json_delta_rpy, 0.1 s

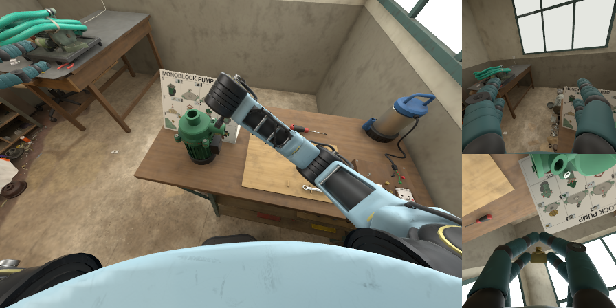R 552 -61 333, 74 -21 -63, 49 82 30, 0, tips 19 -6 130, 19 7 131, -19 20 131, -19 -21 131. L 477 426 527, 100 4 -7, 3 -99 -14, 112, tips 19 66 131, 19 -66 131, -19 -66 131, -19 66 131. Base. Camera 122 -3 674, 53 -4 -84, -8 -100 0

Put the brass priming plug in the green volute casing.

{"right": {"position": {"x": -5.7, "y": 15.1, "z": 0.5}, "rotation": {"roll": -2.9, "pitch": 1.6, "yaw": 2.6}}}
